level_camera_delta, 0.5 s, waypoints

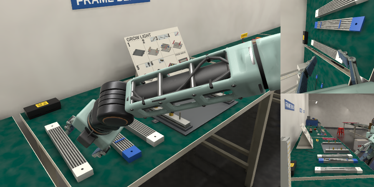R -179 385 516, -45 70 56, 72 66 -23, 86. Base. Camera 1302, -2 43 90, 100 5 0

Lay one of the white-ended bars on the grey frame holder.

R448518543564430437500 B500500500
